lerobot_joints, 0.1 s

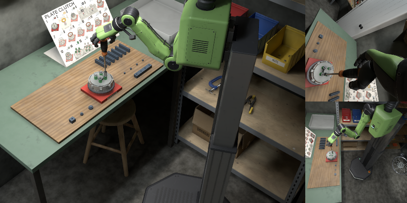R joints 11 5 129 -94 -38, 499 -210 1162, 23 -44 -87, 88 47 0, 52, tips 15 13 124, 24 80 125, 6 80 125, -10 40 66. Torso joints 928. Base. Camera -8 1325 2317, 12 -72 -69, -98 -20 4
{"j1.pos": 10.6, "j2.pos": 4.7, "j3.pos": 128.9, "j4.pos": -93.6, "j5.pos": -37.5, "grip.pos": 55, "thumb_x.pos": 14.7, "thumb_y.pos": 12.9, "thumb_z.pos": 124.4, "index_x.pos": 23.6, "index_y.pos": 80.4, "index_z.pos": 125.3, "middle_x.pos": 5.9, "middle_y.pos": 80.2, "middle_z.pos": 125.4, "ring_x.pos": -9.8, "ring_y.pos": 40.3, "ring_z.pos": 65.8, "t1.pos": 927.6, "forward.pos": 0.0, "left.pos": 0.0, "turn_left.pos": 0.0}

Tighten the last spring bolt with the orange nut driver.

{"j1.pos": 7.6, "j2.pos": 4.2, "j3.pos": 130.2, "j4.pos": -88.7, "j5.pos": -44.4, "grip.pos": 55, "thumb_x.pos": 14.8, "thumb_y.pos": 13.2, "thumb_z.pos": 124.4, "index_x.pos": 23.5, "index_y.pos": 81.0, "index_z.pos": 125.5, "middle_x.pos": 5.5, "middle_y.pos": 80.0, "middle_z.pos": 125.5, "ring_x.pos": -9.8, "ring_y.pos": 40.9, "ring_z.pos": 65.4, "t1.pos": 927.6, "forward.pos": 0.0, "left.pos": 0.0, "turn_left.pos": 0.0}
